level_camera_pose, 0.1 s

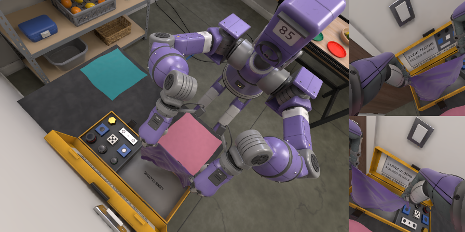R 58 580 165, 8 100 -7, -64 0 -76, 0, tips 11 43 124, 21 46 124, 4 50 127, -12 47 122. L 188 581 55, -8 99 6, 65 1 76, 0, tips 13 -43 124, 22 -49 125, 5 -50 125, -13 -47 122. Base. Camera 1663, 19 89 41, 98 -21 0
R515645291508600493436500424000t500500500i500500500m500500500r500500500 L547645264492599506565501576000t500500500i500500500m500500500r500500500 B500500500

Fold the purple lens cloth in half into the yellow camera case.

R514650291507599492436499424001t507531484i498482491m501487493 L547650263491599505565502576000t505468483i496520490m500509496r500499500
